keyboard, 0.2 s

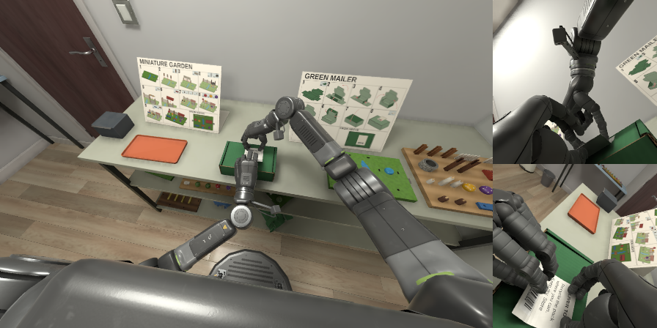R 31 506 456, 0 100 0, -97 0 24, 32, tips 15 25 124, 24 72 125, 6 71 125, -10 40 65, -21 39 58. L 22 491 384, 9 44 89, -4 90 -44, 15, tips 15 -32 125, 24 -62 125, 6 -62 125, -10 -40 66, -21 -39 60. Base. Head 8 52. Camera 1387, 0 81 59, 100 0 0

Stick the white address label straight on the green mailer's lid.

R> z3 L> a1 s5 x1 thumb 0 0 -1
